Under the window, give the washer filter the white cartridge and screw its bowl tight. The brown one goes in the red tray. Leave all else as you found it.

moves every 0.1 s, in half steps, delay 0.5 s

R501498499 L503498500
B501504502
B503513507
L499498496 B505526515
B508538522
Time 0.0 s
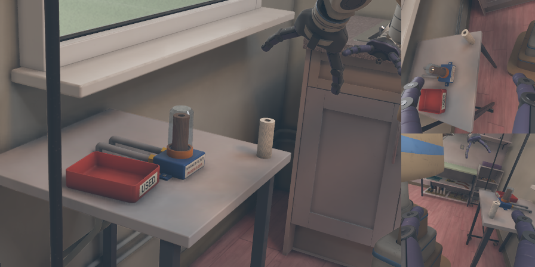C521 R614597656455511411411482543126t500426646i500574647e700578699 L547573539489573567586541469126t500575646i500426647e592551462

B510549528
B511556532
B512561534
B512564536
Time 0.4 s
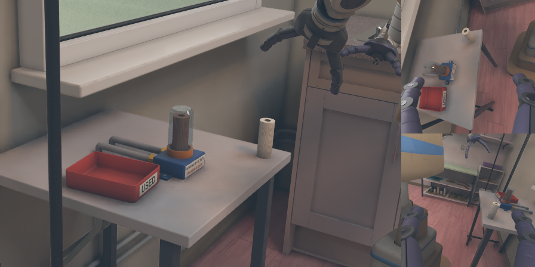C521 R608597653457511410410482541126t500426646i500574647e692578697 L544572535487573567586541471126t500575646i500426647e589551458

B512563535
B511559533
B510551529
B508540523
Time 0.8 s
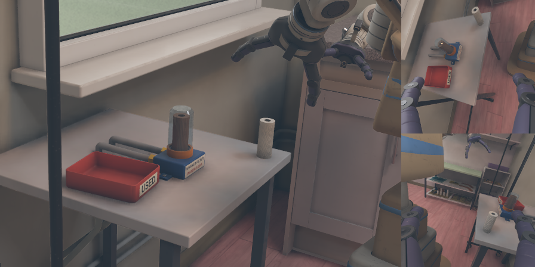C521 R578597632467511406407482531126t500426646i500574647e662578687 L526573508481573565589541480126t500575646i500426647e581551440

B506529517
B504517510
hold
hold
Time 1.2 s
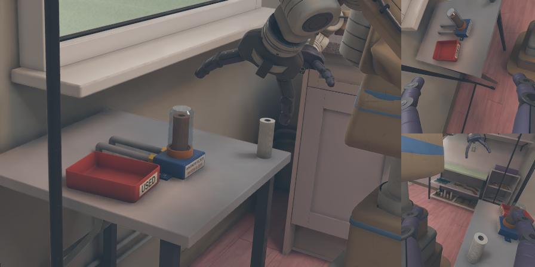C521 R555597613475511404404482523126t500426646i500574647e631578674 L514573485476573564590541488126t500575646i500426647e574551420

hold
hold
hold
R501498499 L496500511497508503500t500488500i500512500e492484499
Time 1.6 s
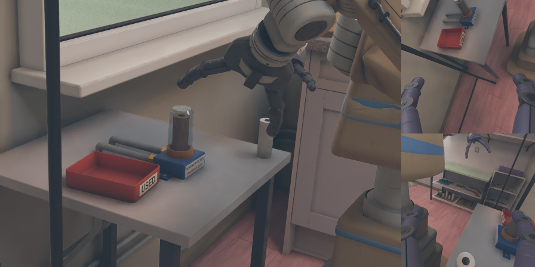C521 R548597606478511403404482520126t500426646i500574647e621578669 L510573477473573563591541491126t500575646i500426647e573551413

L491500526494516505500e479472494
L485504540493524507500t500489499i500511499e452472494
L477506550492530509500t500493499i500510499
L474506555491534511500t500494500i500512500
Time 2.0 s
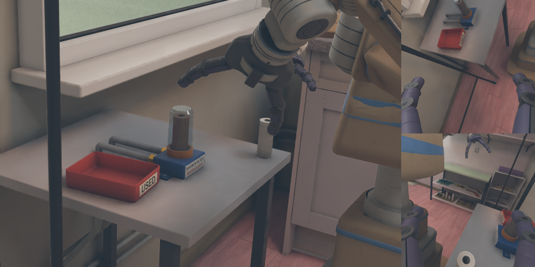C521 R548597606478511403404482520126t500426646i500574647e621578669 L511573477473573563591541491126t500575646i500426647e572551413

L475504557489536512500t500495500i500513500
L477506555489534512500t500494500i500513500e394488516
L477506555489534512500t500493500i500505500e386496526
L475504557489534512500t500492500i500504500
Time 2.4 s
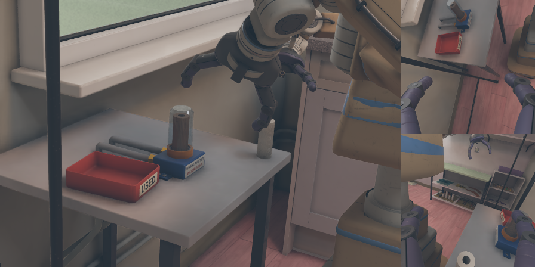C521 R548597607478511403404482520126t500426646i500574647e621578669 L506574486482576563584545470099t500559646i500443646e563545412

L477504555491534511500t500492500
L485504540494524508500t500499501i500508500
L493502525495516507500t500484499i500531494
L496498517496510504500t500498500i500499500
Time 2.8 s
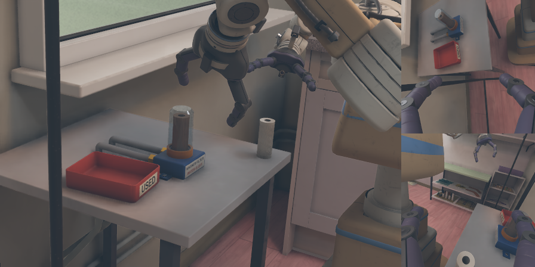C521 R548597607478511403404482520126t500426646i500574647e621578669 L501576497490579560572547449080t500552646i500455646e541542415

L496498517497510503500t500500499i500494501
L495500518498510504500t500505500i500485502
L495502518498510504500
L491502526494516505500e457498536
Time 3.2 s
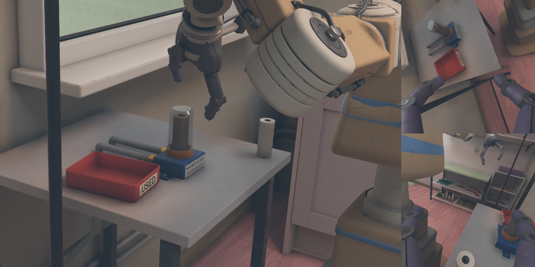C521 R548597607478511403404482520126t500426646i500574647e621578669 L497577506497582557557548433050t500539646i500473645e524542422

L486504542491526508500i500498500e446480551
L484504554489532512500e445462559
L485506559489534512500e449458563
L489508557488534511500e453456568
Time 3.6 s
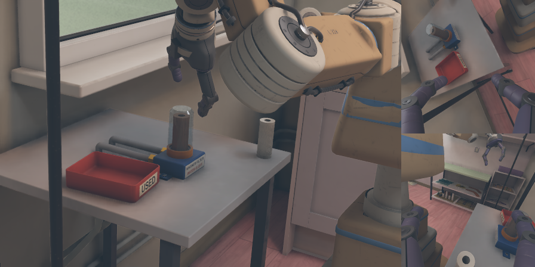C521 R548597607478511403404482520126t500426646i500574647e621578669 L496578510500583556551548428067t500543646i500459647e517543426

L492508558488534511500e459454571
L495508558489534512500e466454570
L498508561491536511500e471452573
L500510561491534511500e480450577
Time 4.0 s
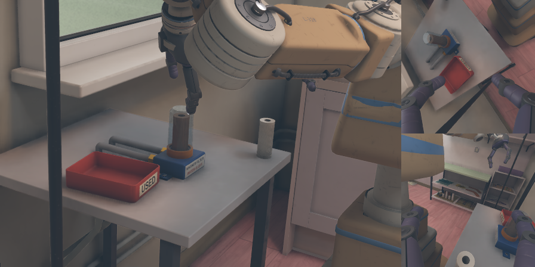C521 R548597607478511403404482520126t500426646i500574647e621578669 L492580519505587549532545417069t500543646i500458647e506537438

L502512560491534511500e485450580
L505510560489534512500e489454584
L508510560491534514500e490466586
L510512560491534511500
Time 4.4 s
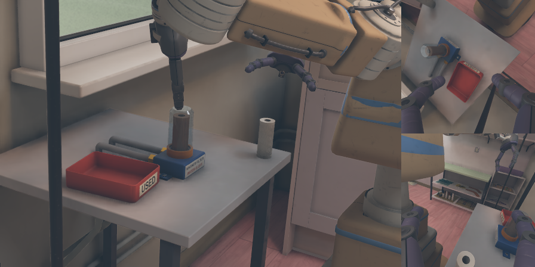C521 R548597607478511403404482520126t500426646i500574647e621578669 L490582531510591539506539408069t500543646i500458647e498527453

L509510559491534511500
L510512560491534511500
L510512560491536511500
L512512559491536511500
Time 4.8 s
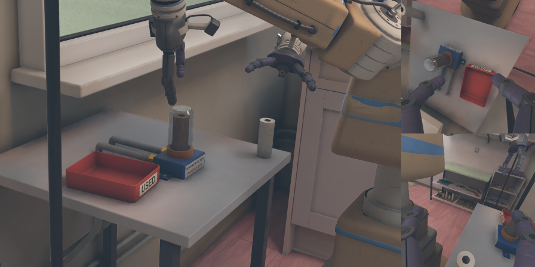C521 R548597607478511403404482520126t500426646i500574647e621578669 L491585544512595529479531407069t500543646i500458647e495517470

L511512557489534512500
L510512560489534512500
L510512560491534511500
L511512557491534511500
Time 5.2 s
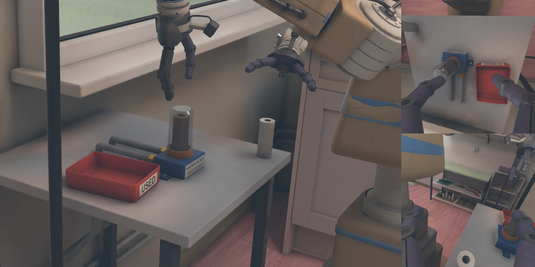C521 R548597607478511403404482520126t500426646i500574647e621578669 L492588557511598518454521414069t500543646i500458647e496514490

L511512557491534511500
L510510550494530511500
L508508539495524510500
L504504523497516505500
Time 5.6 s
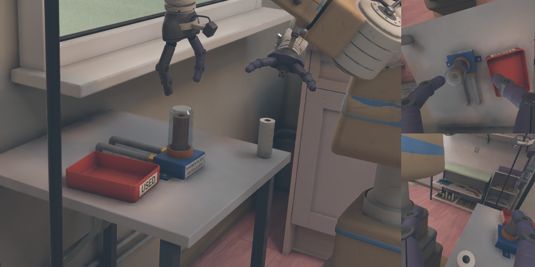C521 R548597607478511403404482520126t500426646i500574647e621578669 L494592572506600507429509430069t500543646i500458647e501512511

hold
hold
L502498496
hold
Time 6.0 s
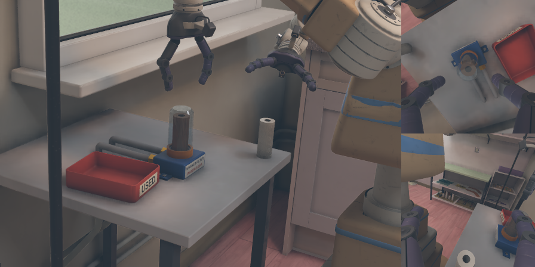C521 R548597607478511403404482520126t500426646i500574647e621578669 L495594581501600501417501444069t500543646i500458647e511514527

L500504497t500495500i500507500
L499516496t500480497i500529494
L495530494t500492499i500511499
L493542493t500503501i500494501
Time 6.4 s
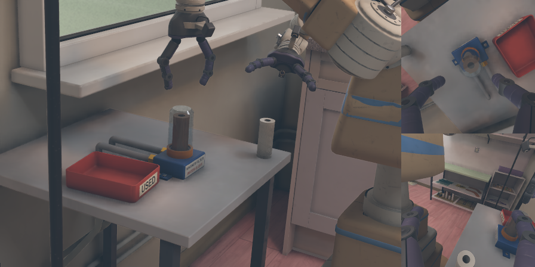C521 R548597607478511403404482520126t500426646i500574647e621578669 L495595582500600500416500447069t500543646i500458647e513514529

L495550494
L499550496e494526511
L500548497t500502500e495526510
L502546496
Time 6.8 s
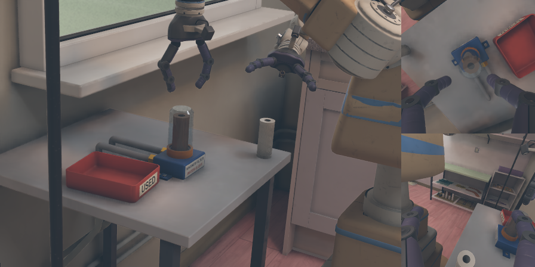C521 R548597607478511403404482520126t500426646i500574647e621578669 L494599582501600500416501446040t500531645i500474645e511516529

L500542494
L502534496
L500524497
hold
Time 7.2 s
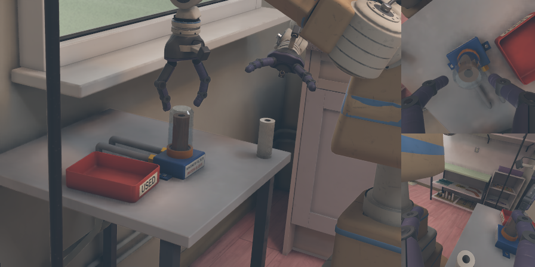C521 R548597607478511403404482520126t500426646i500574647e621578669 L494609582501600500416501446060t500538646i500462647e509521530

L502500496
hold
hold
hold
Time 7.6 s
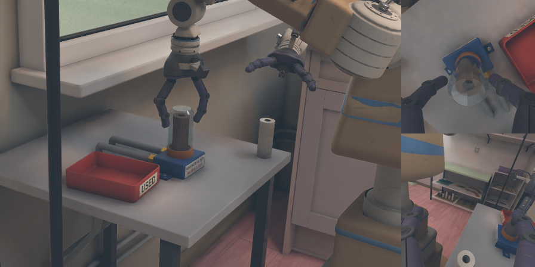C521 R548597607478511403404482520126t500426646i500574647e621578669 L494617582501600500416501446061t500539646i500462647e507526531

L502496496499500501500
L502494493
hold
hold
hold
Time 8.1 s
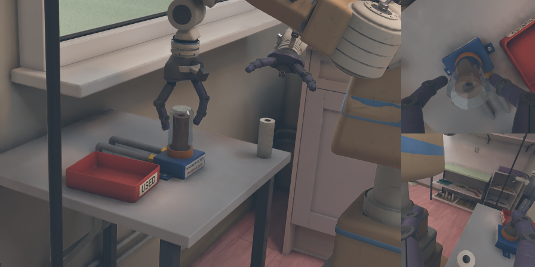C521 R548597607478511403404482520126t500426646i500574647e621578669 L494617582500600500416501446061t500539646i500462647e507526531

L500498497t500495500i500505500
hold
L500500497500498500500t500495500i500505500
Lt500495500i500505500
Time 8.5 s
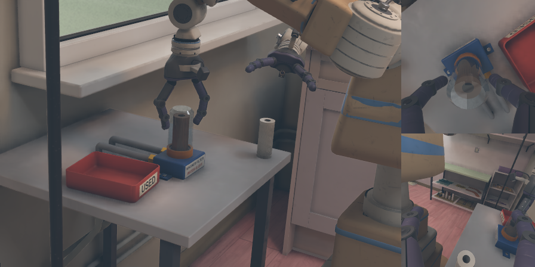C521 R548597607478511403404482520126t500426646i500574647e621578669 L494617582500600500416500446060t500539646i500462647e507526531

Lt500495500i500501500
L502498496501498499500t500492498i500513497
L502498496501496499500t500474491i500539485
L503498497501494501500t500460480i500557467
L501496499501486501500t500456476i500560460
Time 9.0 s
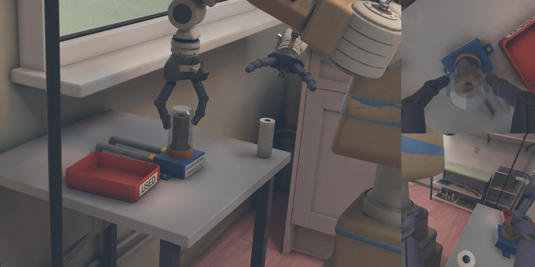C521 R548597607478511403404482520126t500426646i500574647e621578669 L494617582500600500416500446051t500533646i500466647e507526531

L501494499500474500500t500455476i500561460
L501494499500452500500
L503494497500434500500t500456477
L501494499500418500500
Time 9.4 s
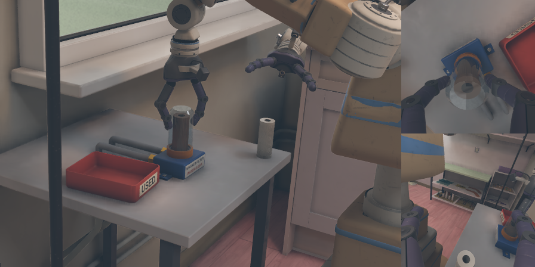C521 R548597607478511403404482520126t500426646i500574647e621578669 L494617582500600500418500443046t500531646i500468646e507527531

L500496497500408500500
L500496497501404501500e500508503
L500496497501404501500
L500496497500402500500e504500504
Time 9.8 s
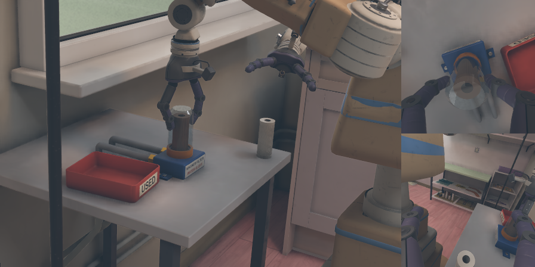C521 R548597607478511403404482520126t500426646i500574647e621578669 L494617582500600500444500417046t500530645i500468646e506529531

L499496496500404500500e505498506
L499496496500406500500
L499496496500406500500e500510503
L498496494500418500500e504500504
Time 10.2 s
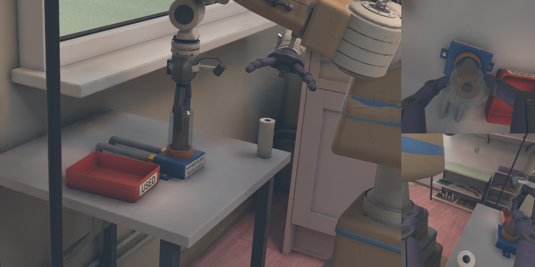C521 R548597607478511403404482520126t500426646i500574647e621578669 L494617582500600500509500400046t500530645i500468646e505531531

L498496494500432500500
L498496494500460500500
hold
hold
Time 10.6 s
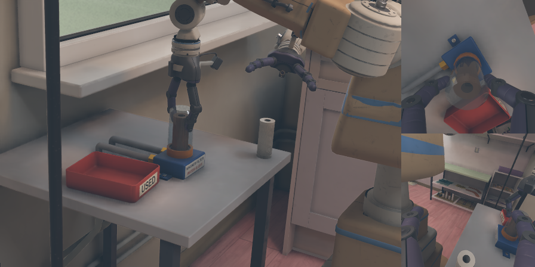C521 R548597607478511403404482520126t500426646i500574647e621578669 L494617582500600500569500427046t500530645i500468646e505532531

Lt500465485i500551474
Lt500487497i500520496
L498496494499506501500t500501500i500499500
L499496493499514501500t500503500i500497500
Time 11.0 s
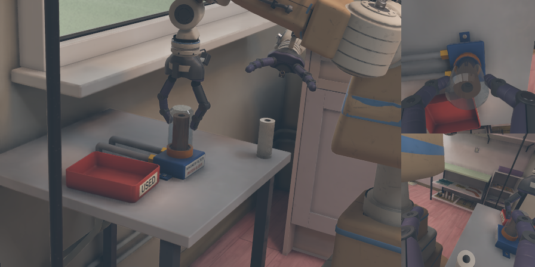C521 R548597607478511403404482520126t500426646i500574647e621578669 L494617582501600500584500446046t500530645i500468646e505532531

L499498493500530500500t500504500i500496500
L500498494500552500500i500497500
L502498496500578500500i500499500
L503496497500600500500t500501500i500499500e511478504
L502498496500608500500t500501500
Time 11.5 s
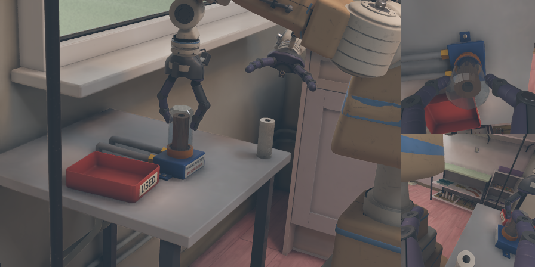C521 R548597607478511403404482520126t500426646i500574647e621578669 L494617582500600500582500442051t500533646i500466646e506531531

L502496496500610500500t500501500
L500498497500610500500t500501500
L500498497500612500500
L502496496500610500500e503500503
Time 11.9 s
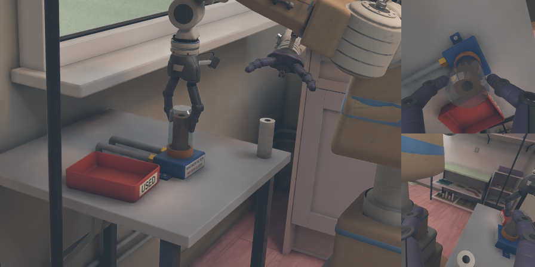C521 R548597607478511403404482520126t500426646i500574647e621578669 L494617582500600500541500409056t500536646i500464646e506528531

L503496497501610499500
L502498496501610499500e500506503
L502498496500612500500e501506504
L502498496500612500500e501506504
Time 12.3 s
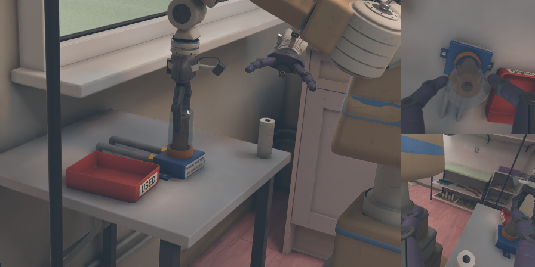C521 R548597607478511403404482520126t500426646i500574647e621578669 L493617582500600500463500407057t500537646i500463646e509524531

L501498499501612501500e502504506
L500498497501614501500e501506504
L502498496500612500500
L502498496500612500500e502506506
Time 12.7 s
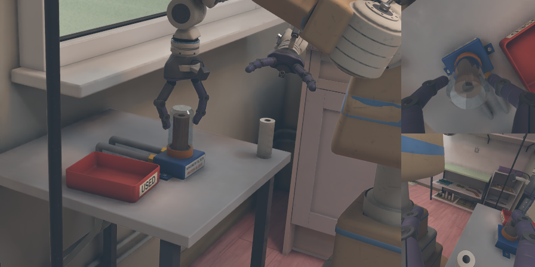C521 R548597607478511403404482520126t500426646i500574647e621578669 L494617582500600500407500463057t500537646i500463646e508524531

L502496496500610500500e501506504
L500496497500610500500e501506504
L500498497501612501500e501504504
L502498496501612501500e501504504
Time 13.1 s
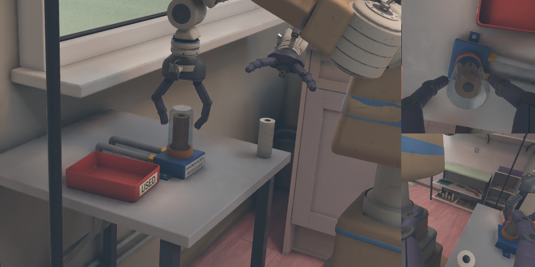C521 R548597607478511403404482520126t500426646i500574647e621578669 L494617582500600500409500542057t500537646i500463646e508524531

L502498496500612500500e502506506
L502496496500610500500
L502498496500612500500e504500504
L502498496500612500500e500506503
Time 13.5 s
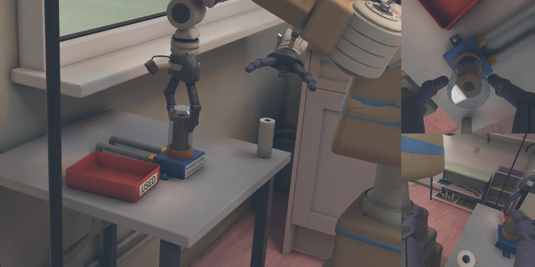C521 R548597607478511403404482520126t500426646i500574647e621578669 L494617582500600500478500597057t500537646i500463646e508524531

L500498497500610500500e498512504
L500498497500614500500
L502498496500608500500
L502496496501590501500
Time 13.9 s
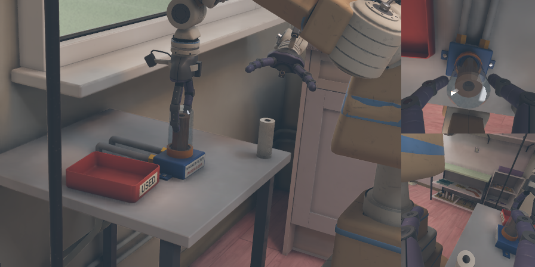C521 R548597607478511403404482520126t500426646i500574647e621578669 L494617582500600500546500589057t500537646i500463646e509524531

L502496496501568501500
L500498497500540500500
hold
L502498496
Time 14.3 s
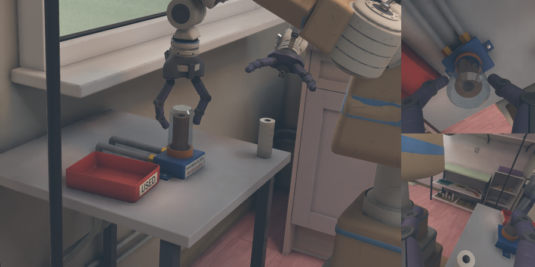C521 R548597607478511403404482520126t500426646i500574647e621578669 L494617582500600500596500528057t500537646i500463646e510523532

hold
hold
L500496497t500495500i500505500
hold
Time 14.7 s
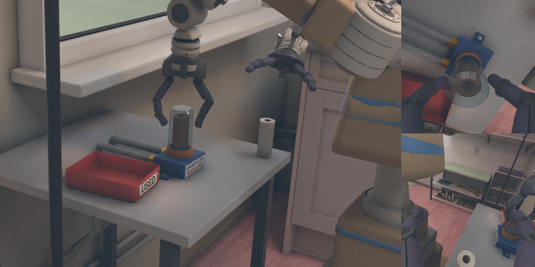C521 R548597607478511403404482520126t500426646i500574647e621578669 L494617582500600500600500496057t500537646i500463646e511521532

L500498497500498500500i500505500
L500498497500494500500t500500501i500501500
L500496497500488500500t500482496i500525493
L502494496500476500500t500465487i500547478
L502496496501448499500t500454476i500559461
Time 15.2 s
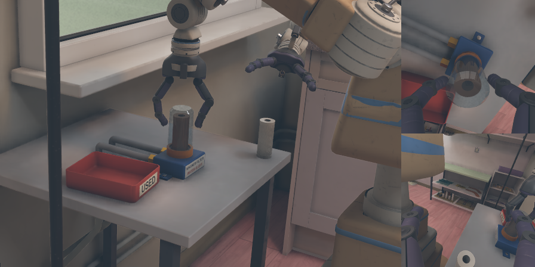C521 R548597607478511403404482520126t500426646i500574647e621578669 L494617582500600500600500496053t500535646i500465646e511521532

L500496497501420501500
L500494497501404501500t500455476i500560461
L499494496500396500500
L499494496500394500500
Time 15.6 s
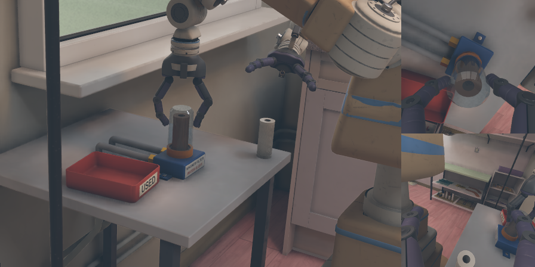C521 R548597607478511403404482520126t500426646i500574647e621578669 L494617582500600500600500503047t500533646i500469646e511521532

L499494496500392500500
L499496496500392500500
L499496496500392500500
L499496493501394501500
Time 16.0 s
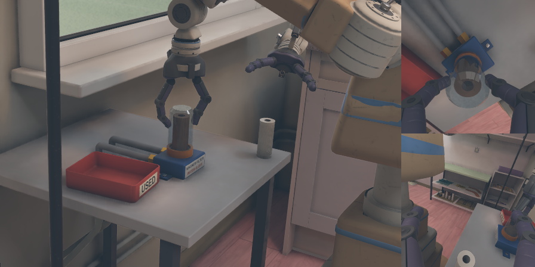C521 R548597607478511403404482520126t500426646i500574647e621578669 L494617582500600500576500565045t500531645i500469646e508525531

L499496493501394501500e499508501
L499496493500392500500e504500504
L500496494500394500500e505500506
L500496494500392500500e503502503
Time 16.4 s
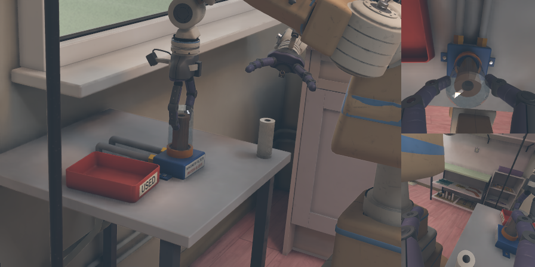C521 R548597607478511403404482520126t500426646i500574647e621578669 L494617582500600500517500599045t500531645i500469646e506529531

L499496493500394500500e503502503
L502496493500392500500e503500503
L502496493500394500500e503500503
L502496493500392500500e504498504
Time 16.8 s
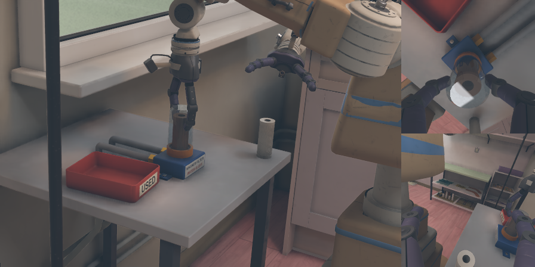C521 R548597607478511403404482520126t500426646i500574647e621578669 L494617582500600500435500576045t500531645i500469646e506530531

L502496493500394500500
L502496493500394500500e502506506
L502496493500392500500e504500504
L503498495499394501500e507500507
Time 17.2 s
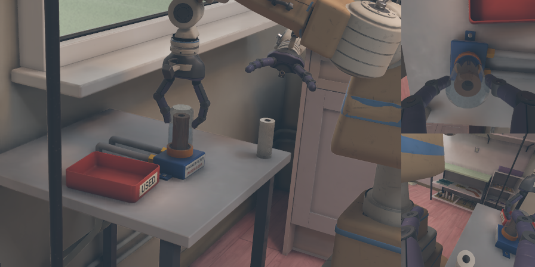C521 R548597607478511403404482520126t500426646i500574647e621578669 L493616582500600500402500518045t500531645i500469646e506530531

L503498495500394500500e504506507
L503498495500392500500e505500506
L503498495500392500500
L502498496500394500500e504502504
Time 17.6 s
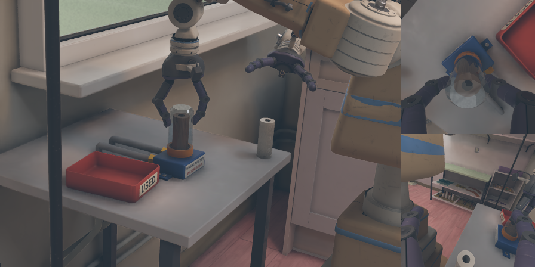C521 R548597607478511403404482520126t500426646i500574647e622578669 L493616582500600500423500436045t500530645i500468646e505530530

L502498496500394500500e505500506
L502498496500392500500e505500506
L502498496500394500500
L502498496500412500500
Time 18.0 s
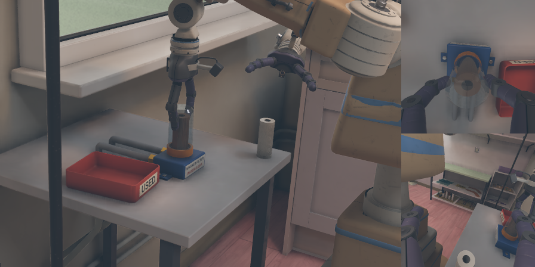C521 R548597607478511403404482520126t500426646i500574647e621578669 L493616582500600500482500402045t500530645i500468646e505530530

L500498497500432500500
L500498497500460500500
hold
hold
